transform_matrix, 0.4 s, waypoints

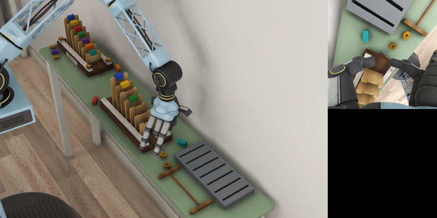R 616 -308 94, -1 0 -100, -88 -48 1, 34, tips 0 -29 157, 30 124 157, 0 28 160, -30 124 157. Base. Camera -60 -1420 1284, 40 66 -63, 86 -51 0
matrix: 0.477 -0.879 -0.014 0.616 -0.879 -0.477 0.002 -0.308 -0.009 0.012 -1.000 0.094; gripper: 0.034; thumb: 0.000 -0.029 0.157; index: 0.030 0.124 0.157; middle: 0.000 0.028 0.160; ring: -0.030 0.124 0.157
base: 0.000 0.000 0.000

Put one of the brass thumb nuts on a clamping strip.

matrix: 0.325 -0.946 -0.019 0.585 -0.946 -0.325 0.001 -0.338 -0.007 0.018 -1.000 0.039; gripper: 0.035; thumb: 0.000 -0.030 0.157; index: 0.030 0.125 0.157; middle: 0.000 0.029 0.160
